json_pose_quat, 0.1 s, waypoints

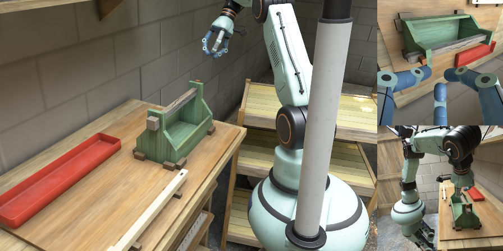R 397 -336 328, 12 57 -81, 49 67 55, 18, tips 0 -22 145, 13 7 144, -13 7 144. Base. Camera -56 798 676, 37 -79 -48, -89 -45 4
{"arm": {"position": [0.397, -0.336, 0.328], "rotation": [0.020, -0.262, -0.914, -0.308], "gripper": 0.018, "thumb": [0.000, -0.022, 0.145], "index": [0.013, 0.007, 0.144], "middle": [-0.013, 0.007, 0.144]}, "base": [0.000, 0.000, 0.000]}

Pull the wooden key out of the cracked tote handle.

{"arm": {"position": [0.422, -0.343, 0.310], "rotation": [0.009, -0.157, -0.954, -0.255], "gripper": 0.023, "thumb": [0.000, -0.022, 0.146], "index": [0.014, 0.008, 0.145], "middle": [-0.014, 0.008, 0.145]}}
